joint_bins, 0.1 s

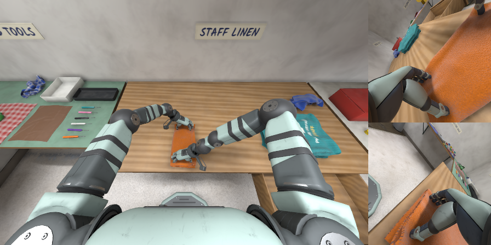R joints 94 16 39 109 3 7 -98, 349 9 819, -1 0 -100, 3 100 0, 81, tips 13 -6 103, 18 88 105, 3 88 105, -11 88 102. L joints 85 -1 22 44 -21 -40 -80, 561 -1 821, 1 -1 -100, 4 100 -1, 76, tips 13 5 104, 17 -80 107, 3 -87 105, -10 -87 102. Torso joints 793. Base. Head 0 55. Camera 126 0 1516, 57 0 -82, 0 -100 0

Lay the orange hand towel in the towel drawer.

128 128 128 128 128 128 128 209 128 128 128 127 127 128 128 128 128 128 128 128 128 128 128 128 128 128 128 228 128 128 128 128 127 128 128 128 128 128 128 128 128 128 128 128 128 128
